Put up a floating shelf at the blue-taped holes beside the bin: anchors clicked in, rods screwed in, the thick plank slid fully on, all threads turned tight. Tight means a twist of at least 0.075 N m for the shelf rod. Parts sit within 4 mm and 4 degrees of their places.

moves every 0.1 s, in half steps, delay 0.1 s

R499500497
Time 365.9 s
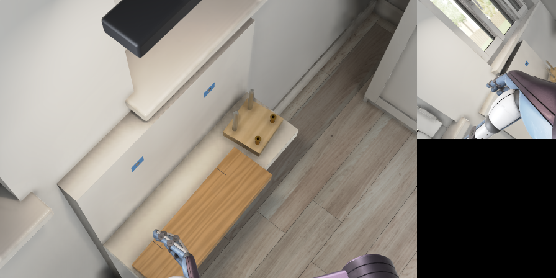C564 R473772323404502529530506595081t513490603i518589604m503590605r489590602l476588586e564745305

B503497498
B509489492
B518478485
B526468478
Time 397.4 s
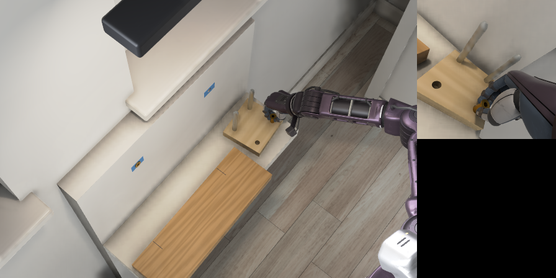C564 R544879450500600500424500565004t513531604i520548605m505546605r492534552l483533547e619811408

R500488497
R500468497t501508497m500496498r500500498l500500498
R501440496503500502500t500507497i499495498r500500498
R503416490510500510500t500506498i499496499l500501498
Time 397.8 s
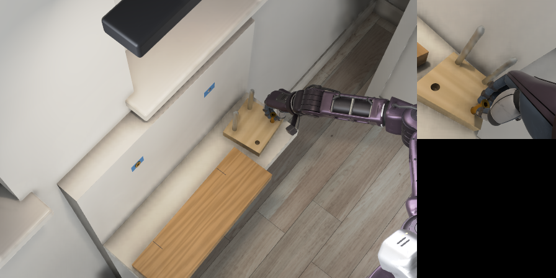C564 R544874450499600500424499565004t513531604i520548605m505546605r492533549l482533545e620809408

R505406484516500519500t501507498r499501499
R505412476523500526500t501510497i499495498
R502424474525500530500l500501499
R496434475525502533500i499494498m500495498r500501499
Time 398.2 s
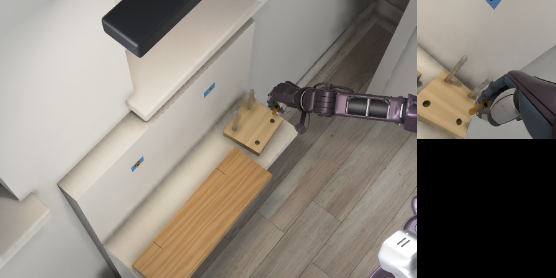C564 R544857447484598514426478563003t512531604i520547605m505546605r491534548l482534543e631804407

R486444478523502534500
R480454480523502534500t501510497r500501499
R474464481523502534500i498495498r500501499
R470470483523504536500t501508498m500496498e503524492
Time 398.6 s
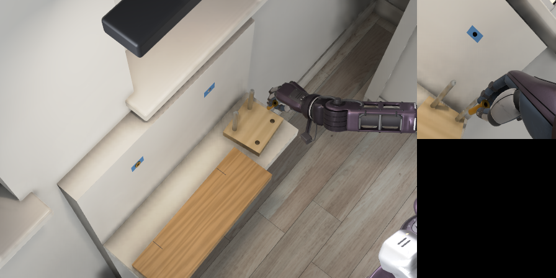C564 R540848443463588529434453559003t512531604i520547605m505546605r492535547l482535543e637805404

R467474484522504538500t501507498i499496499
R463476486522504538500t501506498i499497499m500497498
R463480486521504535500t501506498m500497499r500500501l500500501
R463480486521504535500t501504499i499498499m500498499
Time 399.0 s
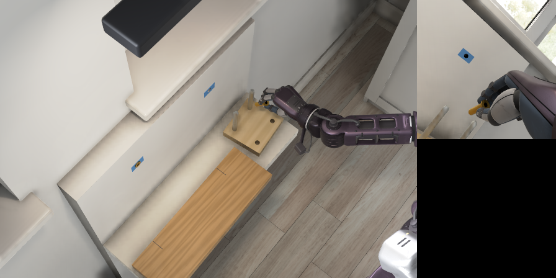C564 R533843441444572542450431552004t512530604i520547605m505546605r492536547l482535543e635813403

R463480486523504536500t501505499r500500502l500500502
R463480486523504536500t501506498i499497499m500497498
R463480486521504535500t501507498i499496499
R462480487521504535500r500500499
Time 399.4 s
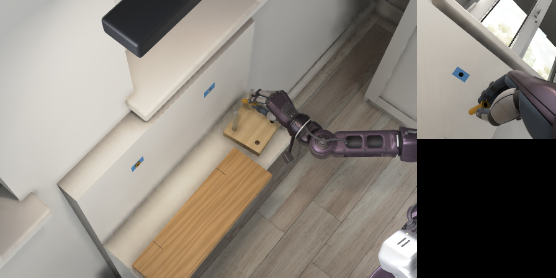C564 R526838439431550552470415542004t512530604i520548605m505546605r492536549l482535544e629826399

R462482487522506538500t501509497i499495498m500496498l500500499e450560476
R461482486522506538500
R459484488523506536500r500501499
R459486488521508535500t501510497i499495498m500495498
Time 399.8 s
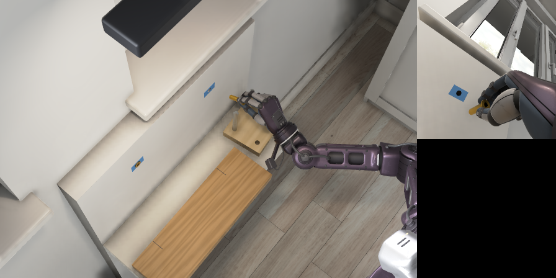C564 R518834438424524560494405530004t512530604i519547605m505546605r492536548l481535544e619837394

R458490489520510534500i499494498l500500499
R460494491518512533500
R465496494516512526500
R472498494512510521500
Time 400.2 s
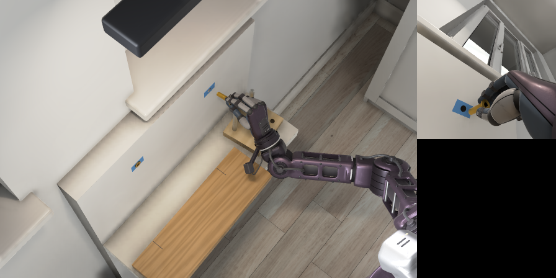C564 R511832436426500567517403518003t512530604i520547605m505546605r492536547l481535543e604843389

R484498495508508513500
Rt501508497i499496498m500496498
Ri499496499
Rt501507498
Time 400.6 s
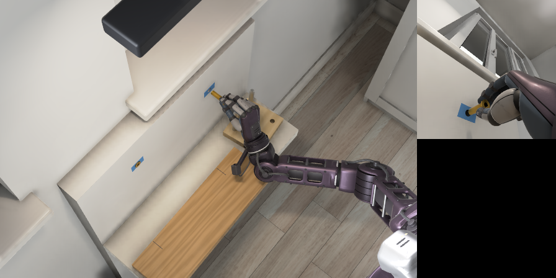C564 R509832436429493570523404514004t513530604i520547605m505546605r492536547l481535543e598844388

Rt501509497i499495498
R498498499t501510497i499494498m500495498
R497498500498498499500i499495498m500496498
R493498503
